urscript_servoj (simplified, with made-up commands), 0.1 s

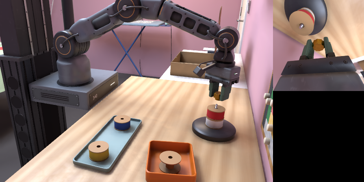R joints 5 55 55 0 70 -62, 662 -54 109, -1 0 -100, -84 54 1, 32. Torso joints 469. Base. Camera 657 -873 426, -31 88 -37, 94 34 0
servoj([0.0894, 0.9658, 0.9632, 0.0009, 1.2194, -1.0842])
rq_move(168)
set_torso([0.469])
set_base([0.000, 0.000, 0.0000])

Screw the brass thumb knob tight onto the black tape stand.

servoj([0.1416, 0.9568, 0.9383, 0.0002, 1.2494, -1.5801])
rq_move(192)
set_base([0.000, 0.000, 0.0004])
